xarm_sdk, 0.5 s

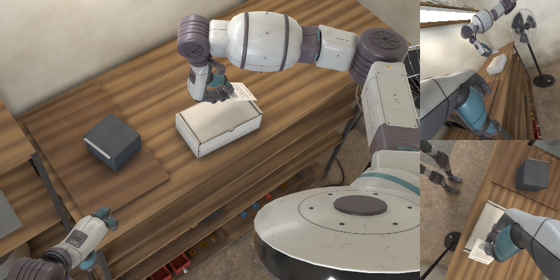R 614 -373 1036, -24 -73 -64, 20 61 -77, 0, tips 21 48 152, 29 64 154, 5 65 154. L 491 153 1002, 12 -23 -97, -41 88 -26, 76, tips 21 -10 153, 30 -106 155, 6 -106 155. Base. Camera 26 310 2158, 37 -40 -84, -68 -74 5
right.set_servo_cartesian([614.2, -372.8, 1036.2, -129.9, 0.1, 161.7])
right.set_gripper_position(0)
right.move_thumb(21.3, 48.2, 152.4)
right.move_index(29.4, 64.3, 154.3)
right.move_middle(5.4, 64.5, 154.4)
left.set_servo_cartesian([490.6, 153.2, 1002.3, -164.9, 0.5, -155.0])
left.set_gripper_position(542)
left.move_thumb(20.9, -10.0, 153.2)
left.move_index(30.0, -106.3, 154.7)
left.move_middle(5.9, -106.2, 154.8)
base.move(0.0, 0.0, 0.0)

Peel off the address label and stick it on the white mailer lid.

right.set_servo_cartesian([621.4, -344.4, 984.4, -139.4, 0.2, 161.5])
right.move_thumb(21.3, 55.2, 150.4)
right.move_index(30.0, 60.9, 152.1)
right.move_middle(6.4, 60.5, 152.4)
left.set_servo_cartesian([490.9, 153.2, 1002.5, -164.8, 0.5, -155.0])
left.set_gripper_position(538)
left.move_thumb(21.0, -10.1, 153.3)
left.move_index(30.0, -105.8, 154.6)
left.move_middle(5.9, -105.7, 155.2)
